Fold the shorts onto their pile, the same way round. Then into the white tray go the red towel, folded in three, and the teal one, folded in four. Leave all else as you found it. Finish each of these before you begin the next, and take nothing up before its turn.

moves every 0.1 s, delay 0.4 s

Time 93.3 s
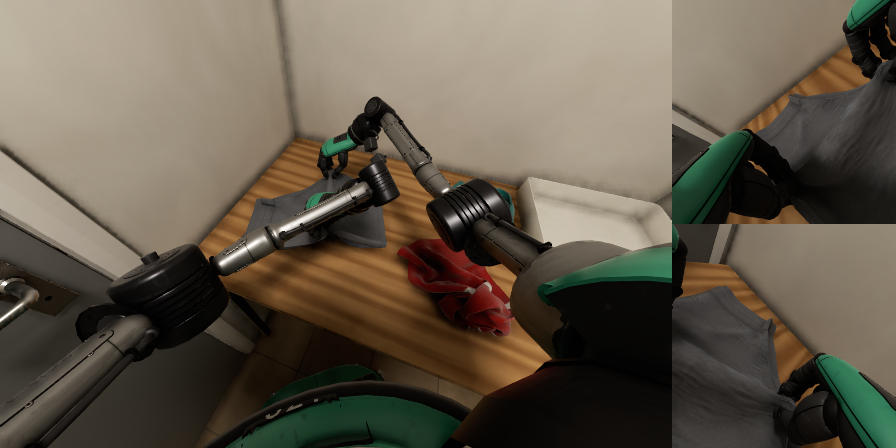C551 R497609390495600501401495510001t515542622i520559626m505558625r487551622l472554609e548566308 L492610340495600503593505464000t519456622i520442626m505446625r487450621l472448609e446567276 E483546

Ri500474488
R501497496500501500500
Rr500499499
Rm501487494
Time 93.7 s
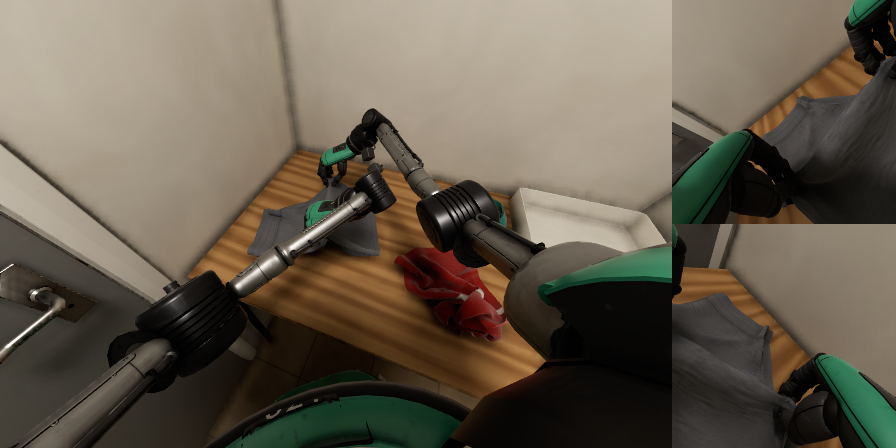C550 R496613392495600500401495510001t515543622i520559626m504558625r487551622l473553609e543564310 L491613342495600501594505465000t519455622i520441626m505446625r487451621l472449609e451572272 E483546

hold
L498500498
hold
R501498495 L498499498
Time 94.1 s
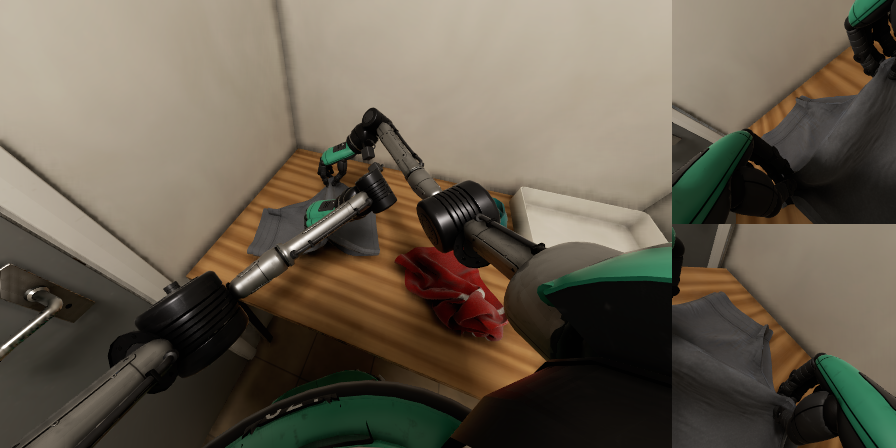C550 R497613391495600500401495510001t515543622i520559626m504558625r487551622l473553609e543565309 L491613342495600502593505465000t519455622i521441627m505446625r487451621l473449609e451572271 E483546

R501494495 L499496498500501499500e514483508
R501491494 L500491498501501499500e507473515
R501486494 L500486496e502461522
R502484493 L498483495500500500500e504458522
R503480494500501500500 L498479496e508461517
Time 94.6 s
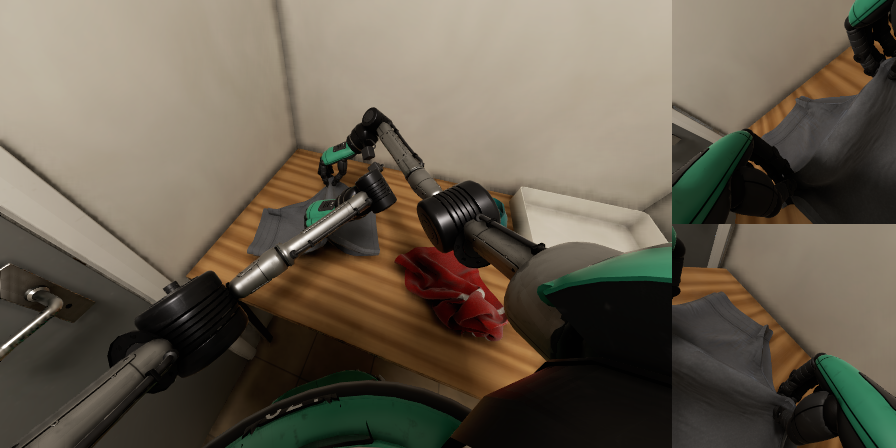C550 R497612391495600500401495510001t515543622i520559626m503558625r487550621l473553609e543565309 L491613342495600502593505465000t519455622i521441627m505446625r487451621l473449609e451572271 E483546

R504477493500502500500 L499476496500501500500e510464513
R504474493501502500500 L500475495500502500500e511466510
R504475494501503500500 L499475495500503500500e512468508
R504476495500503500500 L498475495499503499500e513471507
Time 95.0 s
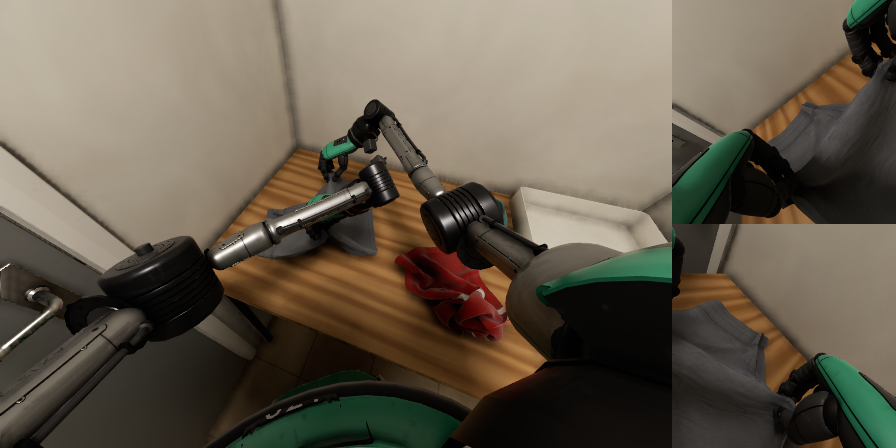C550 R497607390495600500401495511001t515543622i520559626m503558625r487550621l473553609e545565309 L492607341495600503593505464000t519455622i521441627m505446625r487451621l473449609e444562278 E483546

R505476494500503500500 L498476496499503499500e514473506
R506475495500503500500 L498476496500503500500e513475504
R506475495500504500500 L497475496500504501500e514476503
R506474495500505500500 L497475496500505501500e513478502
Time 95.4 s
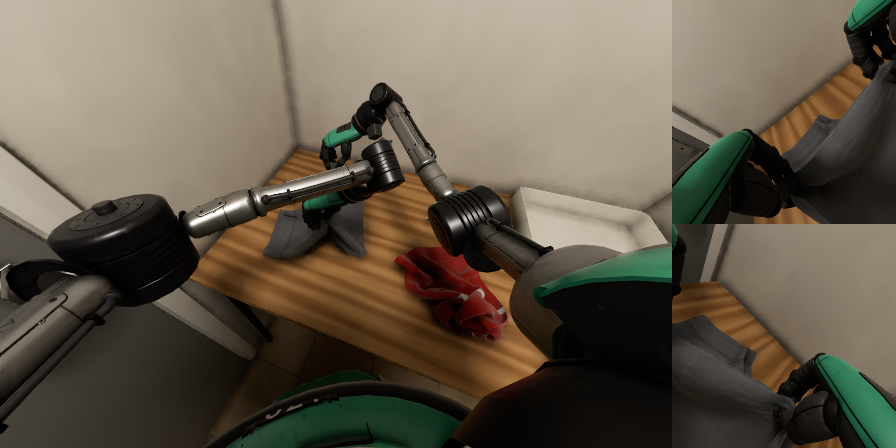C550 R499596389494600501401494514001t515543622i520559626m503558625r487550621l473553609e548566308 L492597340495600503592506461000t519455622i521441627m505446625r487451621l473449609e440550283 E483546

R507475494500505500500 L497475496500505500500e513479502
R507476494500505500500 L496477497500505500500e514478502
R507477494500506501500 L496478498500506500500e513475501
R508479495500507501500 L496479498500507501500e513474500
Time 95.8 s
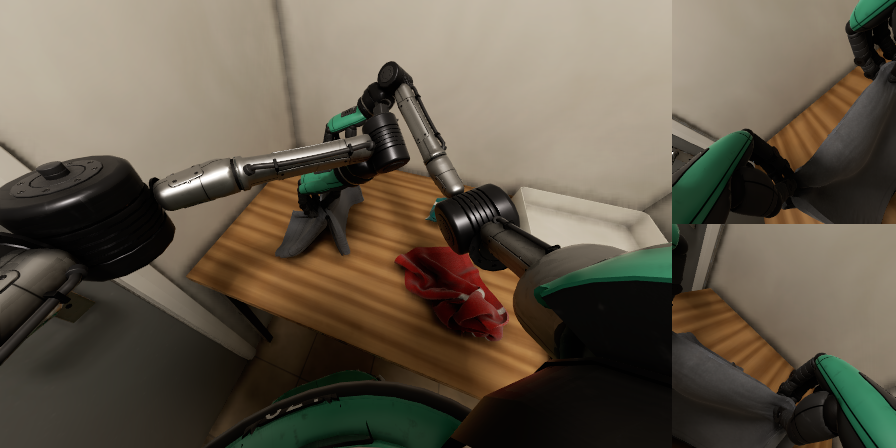C550 R501586388494600502402494520001t515543622i520559626m503558625r487550621l473553609e551565308 L491586339495600503590506456000t519455622i521441627m505446625r487451621l473449609e437539284 E483546

R509481495500507500500 L496480499501508501500e514474500
R509482495500508500500 L495481500501508501500
R510482495500509501500 L494482502500509501500
R511483496501510501500 L493483503500510500500
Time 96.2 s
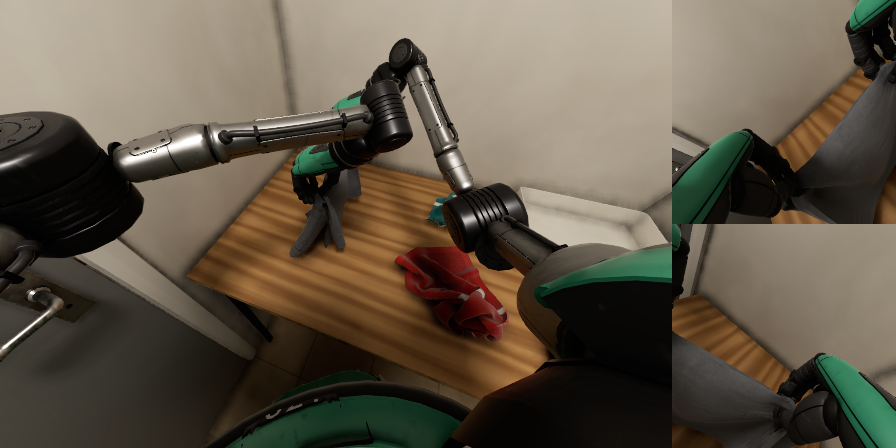C550 R505575387493600502404493528001t515543622i520559626m503558626r487550621l473553609e554565308 L490576339495600504585506448000t519455622i521441627m505446625r487451621l473449609e434530285 E483546

R511483496501511501500 L493484504501510500500
R510485496500511501500 L492486505501510501500
R510487496500510500500 L492487505501511501500
R510489496501510500500 L493489505501510501500
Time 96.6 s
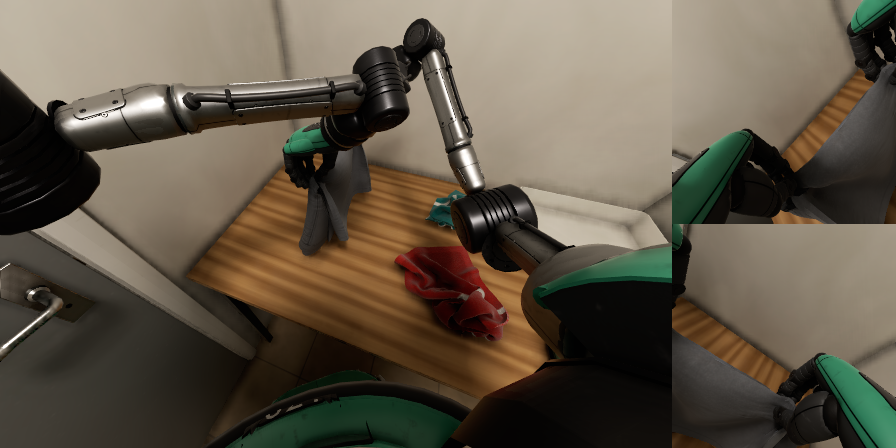C550 R509568386492600503409491540001t515543622i521559626m503558626r487550621l473553609e557565308 L489568341494600505578508438000t519455622i521441627m505446625r487451621l473449609e430521284 E483546

R509490496501510501500 L493490506501510501500
R508491496501510501500 L493491506501510500500
R507491497500509500500 L493492507501510500500
R507492497500509500500 L493493509501509500500
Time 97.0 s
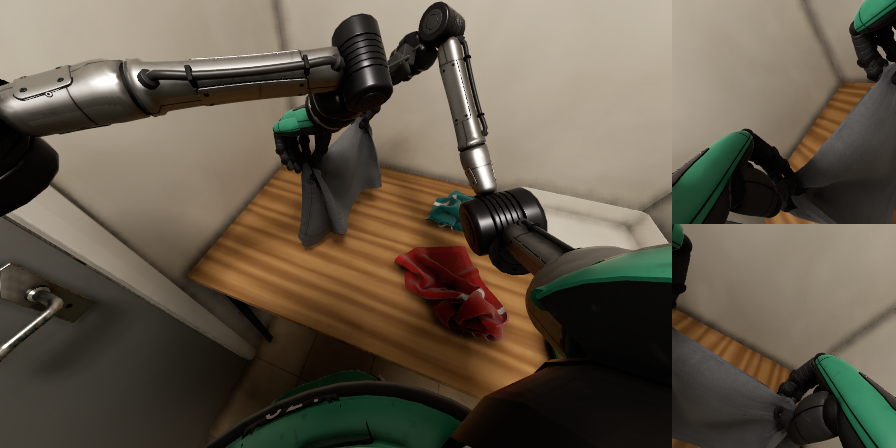C550 R514561385491599505416490554001t514543622i521559626m503558626r487550621l473553609e560565307 L486562344494600508567510427000t519455622i521441627m505446625r487451621l473449609e425518282 E483546

R507493497501510500500 L493493510501509501500e511496503
R507494497501510500500 L493494510501510501500e511496502
R506494497501510501500 L493495510501510500500
R506495497501510501500 L494496510501510500500
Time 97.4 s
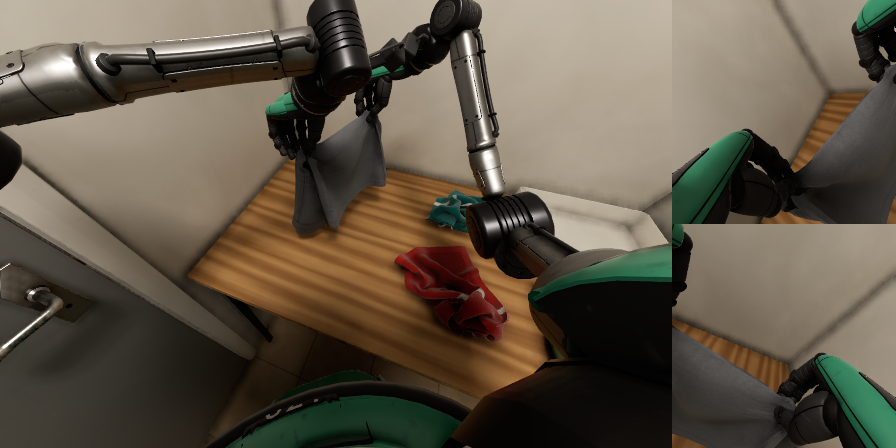C550 R518557385491599507425488565001t514543622i521559626m503558626r487550621l473553609e563566306 L484558348494599510555511418000t519455622i521441627m505446625r487451621l473449609e420516281 E483546

R505496497501510500500 L494497510501509500500e512507505
R505497497501509500500 L494498510502509500500
R504498497501509500500 L494499511502510500500
R504498497501510500500 L495498511501510500500
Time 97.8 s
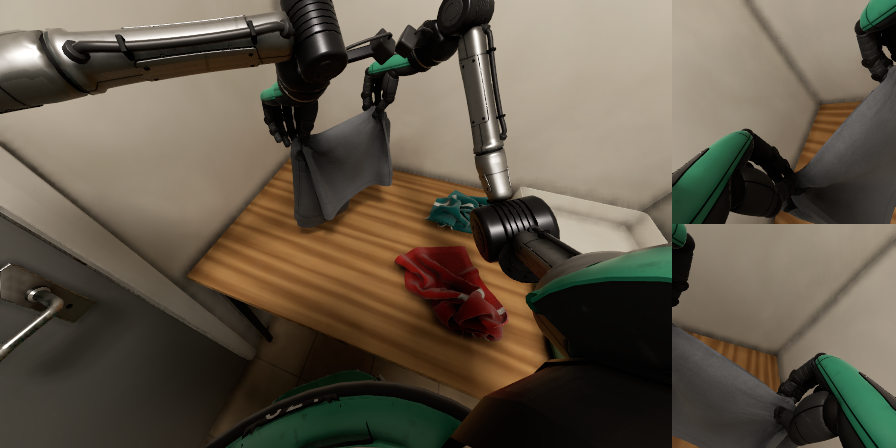C550 R521555384491599510436486575001t514543622i521559626m503558626r487550621l473553609e565567305 L482555354495599511543513411000t519455622i521441627m505446625r487451621l473449609e416515279 E483546

R504498497500510500500 L495498511501510500500
R504498497501509500500 L495499512502510500500
R504498497501509500500 L495499512502509500500
R503498498501509500500 L496499511501508500500
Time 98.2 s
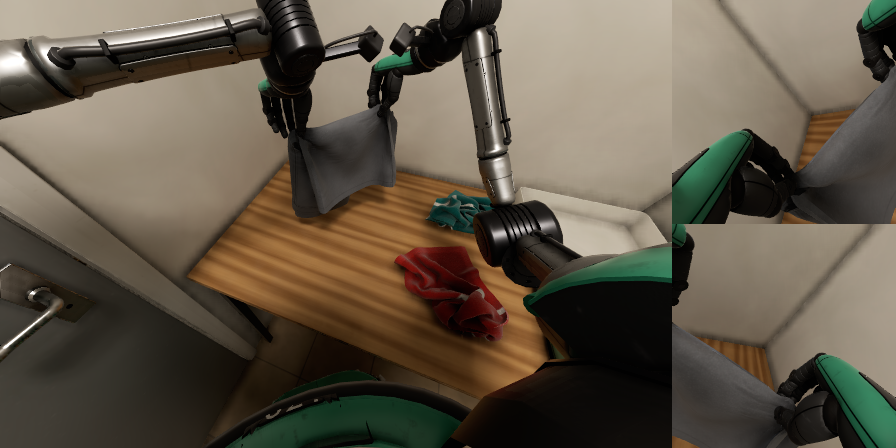C550 R524554384492599513447485584001t514543622i521559626m503559626r487550621l473553609e566568303 L480554359496599514529514406000t519455622i521441627m505446625r487451621l473449609e413517278 E483546

R502499498501508500500 L496500509501508500500
R501500498501506500500 L497500507501506500500
R500500498500504500500 L497500504501504500500
hold
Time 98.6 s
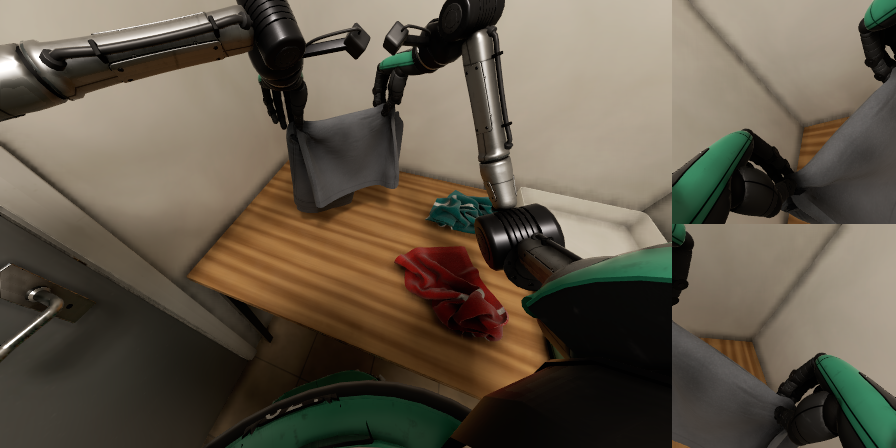C550 R526553384493599515460484590001t513543622i521559626m503559626r487550621l473553609e567569302 L479554366498599516516516403000t519455622i521441627m505446625r487451621l473449609e411518278 E483546

hold
hold
hold
hold
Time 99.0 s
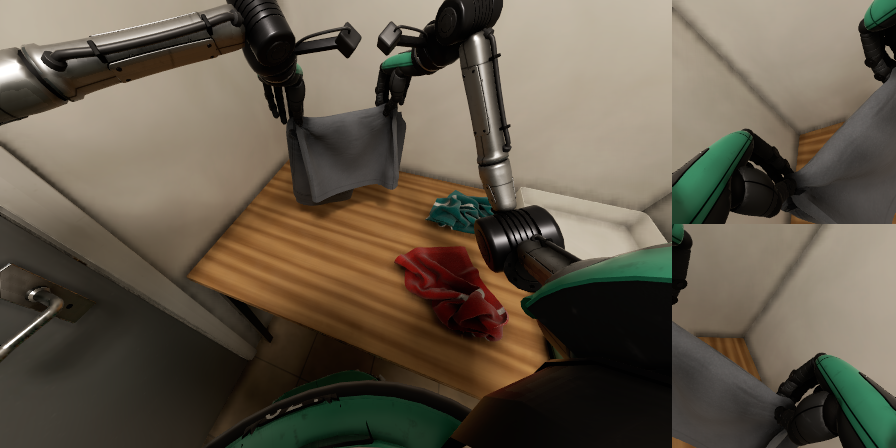C550 R527553384494599516467483593001t513543622i521559626m503559626r487550621l473553609e567570302 L479554369499599517508517402000t519455622i521441627m505446625r487451621l473449609e411519278 E483546

hold
hold
hold
hold
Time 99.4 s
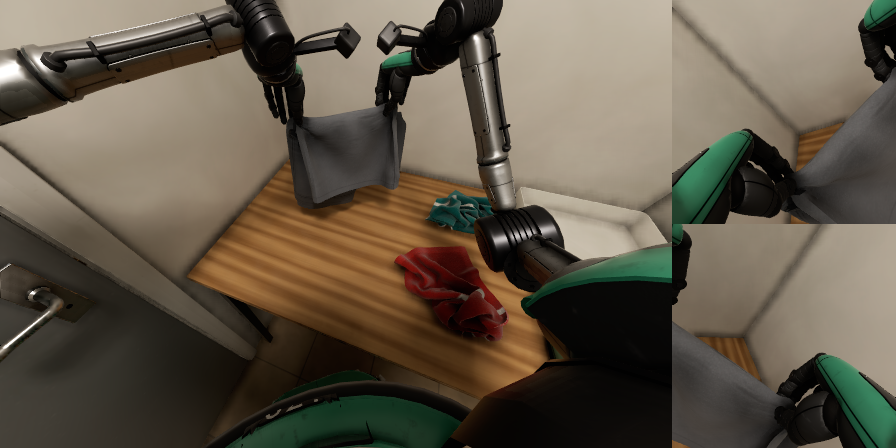C550 R527553384494599516467483593001t513543622i521559626m503559626r487550621l473553609e567570302 L479554369499599517508517402000t519455622i521441627m505446625r487451621l473449609e411520278 E483546

hold
hold
hold
hold
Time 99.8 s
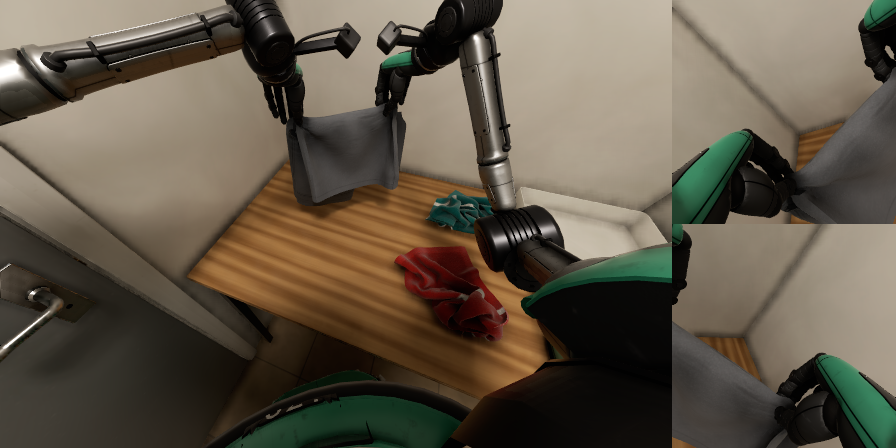C550 R527553384494599516467483593001t513543622i521559626m503559626r487550621l473553609e567570302 L479554369499599517508517402000t519455622i521441627m505446625r487451621l473449609e411520278 E483546

hold
hold
hold
hold
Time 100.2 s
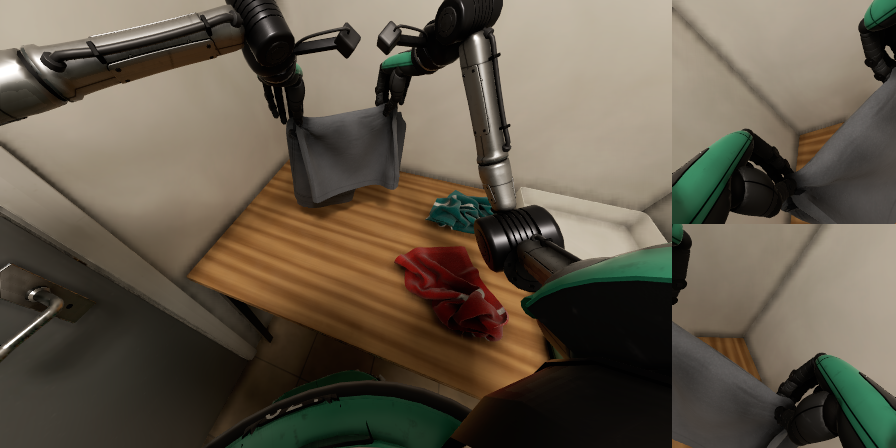C550 R527553384494599516467483593001t513543622i521559626m503559626r487550621l473553609e567570302 L479554369499599517508517402000t519455622i521441627m505446625r487451621l473449609e411520278 E483546

hold
hold
hold
hold
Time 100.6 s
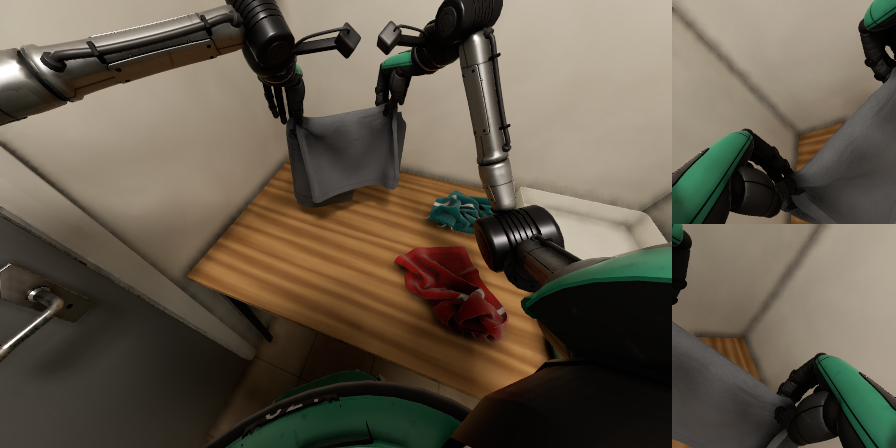C550 R527553384494599516467483593001t513543622i521559626m503559626r487550621l473553609e567570302 L479554369499599517508517402000t519455622i521441627m505446625r487451621l473449609e411520278 E483546

hold
hold
hold
hold
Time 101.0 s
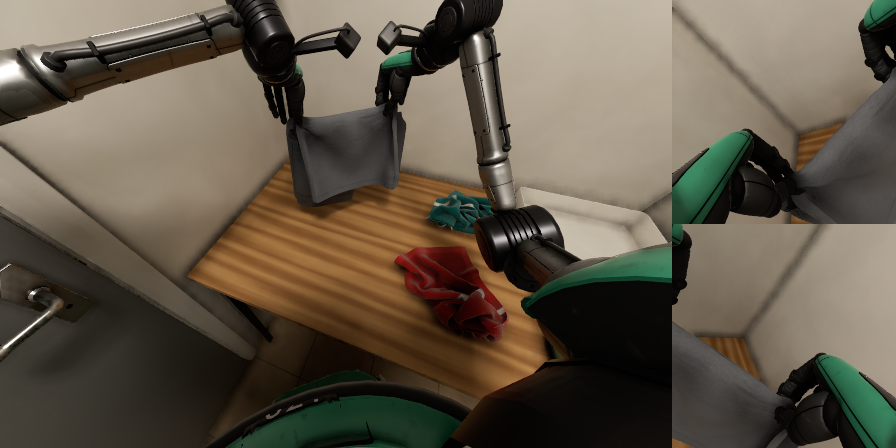C550 R527553384494599516467483593001t513543622i521559626m503559626r487550621l473553609e567570302 L479554369499599517508517402000t519455622i521441627m505446625r487451621l473449609e411520278 E483546

hold
hold
hold
hold
hold
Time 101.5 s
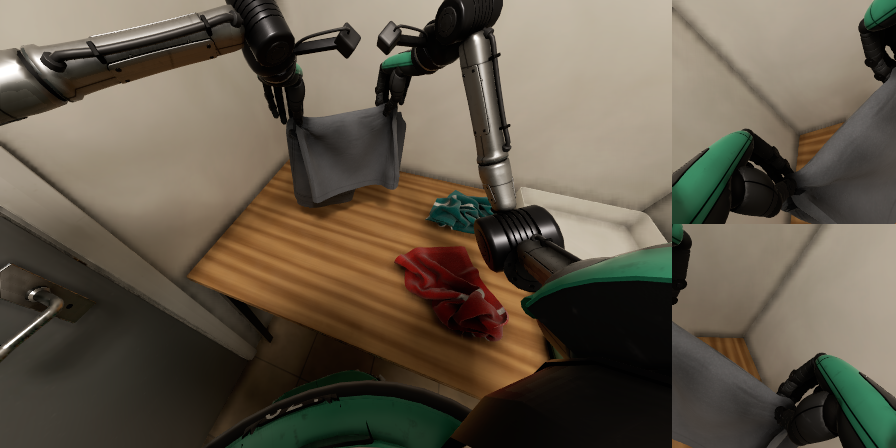C550 R527553384494599516467483593001t513543622i521559626m503559626r487550621l473553609e567570302 L479554369499599517508517402000t519455622i521441627m505446625r487451621l473449609e411520278 E483546

hold
hold
hold
hold
hold
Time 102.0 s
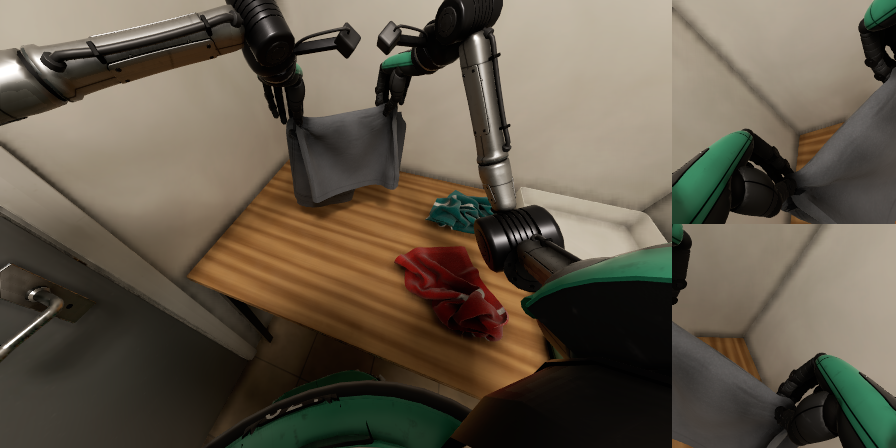C550 R527553384494599516467483593001t513543622i521559626m503559626r487550621l473553609e567570302 L479554369499599517508517402000t519455622i521441627m505446625r487451621l473449609e411520278 E483546

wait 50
R499499498502500500500 L498500498501500500500
R499498498503500500500 L498499498503500500500
R498497498504500501500 L497497498505500501500
R497495498506500502500 L496496498506500501500
R497495498507500503500 L495496498508499501500
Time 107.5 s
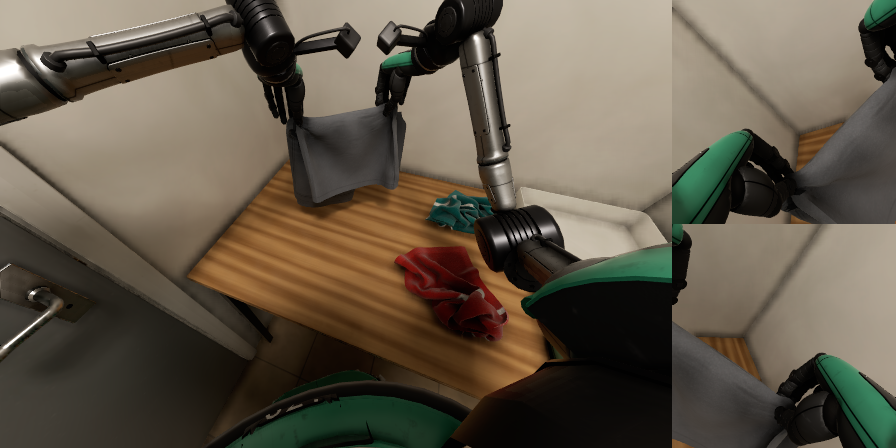C550 R527553384494599516467483593001t513543622i521559626m503559626r487550621l473553609e567570302 L479554369499599517508517402000t519455622i521441627m505446625r487451621l473449609e411520278 E483546

R497496499508500503500 L495496498509499501500
R496495500509500503500 L496495498509499501500
R496495499509499503500 L496495499509499501500e514498506
R496495499508499503500l500499500 L495495499509499501500e514496506
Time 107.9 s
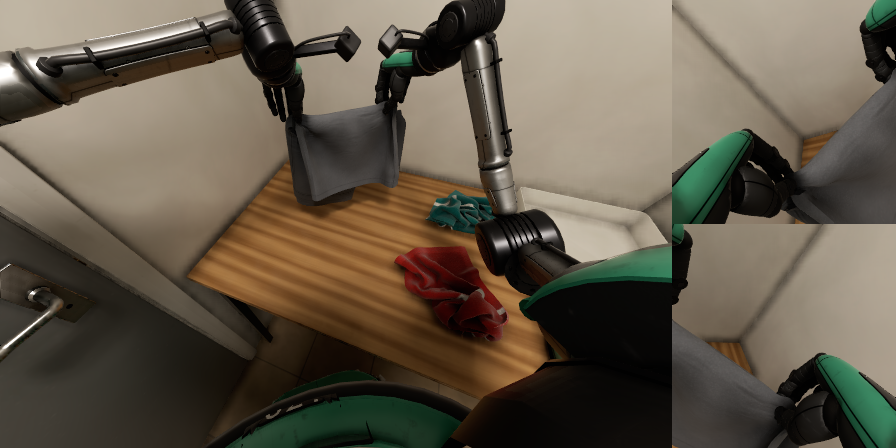C550 R526552384492597522467476592001t513543622i521559626m503559626r487550621l473553609e568572301 L479552370499597523508523403000t519455622i521441627m505446625r487451621l473449609e409519277 E483546

R497495499508500503500 L495495498509499501500
R497496499508500502500 L496496498508499501500
R497496498507500502500 L496496498507499501500m500511495
R497497498505499502500 L497498498505499501500
